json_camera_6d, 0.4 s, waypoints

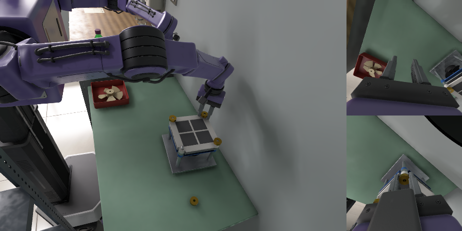R 129 -6 789, -12 69 71, 92 35 -18, 27. L -55 -211 896, -13 69 71, 66 60 -46, 40. Base. Camera 696, 13 -69 -71
{"right": {"position": [0.129, -0.006, 0.789], "rotation": [0.371, -0.632, 0.681, 0.920, 0.348, -0.179], "gripper": 0.027}, "left": {"position": [-0.055, -0.211, 0.896], "rotation": [0.740, -0.413, 0.530, 0.660, 0.596, -0.458], "gripper": 0.040}, "base": [0.000, 0.000, 0.000]}

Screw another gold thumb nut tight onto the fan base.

{"right": {"position": [0.128, -0.007, 0.790], "rotation": [0.974, -0.049, 0.223, 0.189, 0.721, -0.667], "gripper": 0.000}, "left": {"position": [-0.055, -0.210, 0.896], "rotation": [0.740, -0.414, 0.530, 0.661, 0.595, -0.458], "gripper": 0.040}, "base": [0.000, 0.000, 0.000]}
